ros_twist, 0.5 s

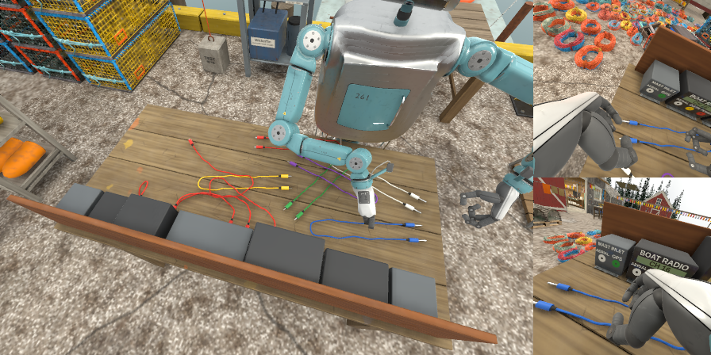R 480 56 883, 2 46 -89, 100 -6 0, 14, tips 17 27 106, 17 68 107, 6 43 74. L 453 280 981, -1 -83 -56, -74 -37 56, 14, tips 17 -26 106, 17 -68 108, 7 -43 74. Base. Camera 846 -228 1672, -50 -12 -86, -19 98 -3

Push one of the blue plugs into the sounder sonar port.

right_twist: {linear: {x: 0.000, y: 0.000, z: 0.000}, angular: {x: 0.00, y: 0.00, z: 0.00}}
right_gripper: {position: 0.014}
right_thumb: {thumb_x: 0.000, thumb_y: 0.000, thumb_z: 0.000}
right_index: {index_x: 0.000, index_y: 0.000, index_z: 0.000}
right_middle: {middle_x: 0.000, middle_y: 0.000, middle_z: 0.000}
left_twist: {linear: {x: 0.000, y: 0.000, z: 0.000}, angular: {x: 0.00, y: 0.00, z: 0.00}}
left_gripper: {position: 0.015}
left_thumb: {thumb_x: 0.000, thumb_y: 0.000, thumb_z: 0.000}
left_index: {index_x: 0.000, index_y: 0.000, index_z: 0.000}
left_middle: {middle_x: 0.000, middle_y: 0.000, middle_z: 0.000}
cmd_vel: {linear: {x: 0.001, y: 0.030}, angular: {z: 0.298}}
